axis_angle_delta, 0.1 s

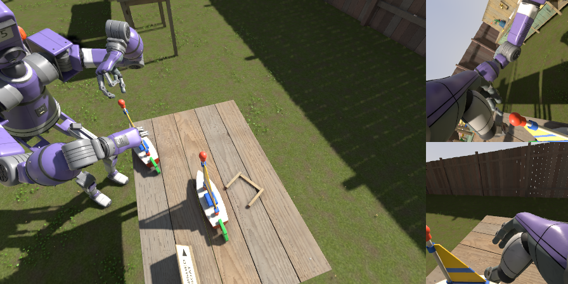R 618 -4 230, -40 49 -78, 68 72 10, 45, tips 15 17 124, 24 76 126, 6 77 125, -10 40 66. L 493 100 314, 41 -28 -87, 11 96 -25, 38, tips 15 -20 124, 24 -74 126, 6 -73 126, -10 -40 65. Base. Camera 1090 -319 812, -27 56 -79, 91 42 -1

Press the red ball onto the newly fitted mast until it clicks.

right position: 1.7 -1.9 1.8; rotation: -0.38 -0.73 -0.57 5.8; gripper: 4.5; thumb: 0.0 0.1 0.0; index: 0.0 0.0 0.0; middle: 0.0 0.0 0.0; ring: 0.0 0.0 0.0
left position: -1.0 0.8 4.3; rotation: -0.64 -0.57 0.51 1.2; gripper: 4.5; thumb: 0.0 0.4 0.0; index: 0.0 -0.3 0.0; middle: 0.0 -0.3 0.0; ring: 0.0 0.0 0.0
base: 0.0 0.0 0.0
